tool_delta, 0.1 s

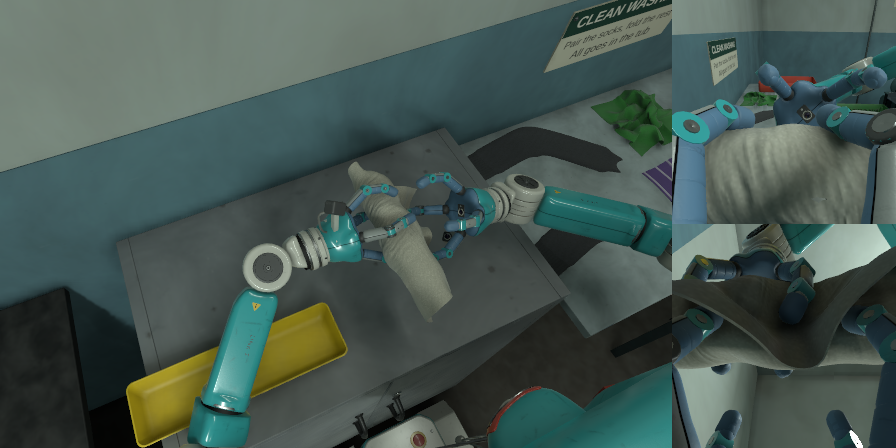R 146 579 351, -87 -30 -39, 49 -67 -56, 101, tips 0 -59 122, 57 0 123, 0 56 123, -55 0 123. L 104 582 362, 91 0 42, 30 -72 -63, 66, tips 0 37 122, 35 0 122, 0 -42 123, -42 0 123. Camera 771, 1 86 51, 100 -2 0

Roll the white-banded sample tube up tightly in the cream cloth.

R491509468500500500499t500502501i499500501m500500500r499500500 L497499482512491499485t500487497i483500495m500523495r523500495
